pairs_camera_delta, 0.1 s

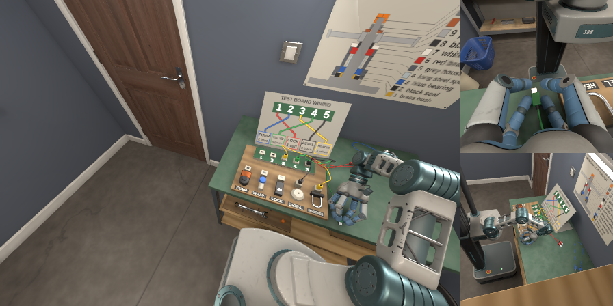R 471 274 643, -38 93 1, -44 -18 88, 31, tips 0 -25 157, 25 0 158, 0 25 157, -26 0 157. Base. Head 20 52. Camera 706, 0 -61 -79

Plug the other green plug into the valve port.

position x=+1 y=-1 z=+1 rotation rx=-0.5 ry=-1.0 rz=-0.5 grip=-1 thumb thumb_x=+0 thumb_y=+0 thumb_z=+0 index index_x=+0 index_y=+0 index_z=+0 middle middle_x=+0 middle_y=-1 middle_z=+0 ring ring_x=+1 ring_y=+0 ring_z=+0 | base forward=+0 left=+0 turn_left=+0.0
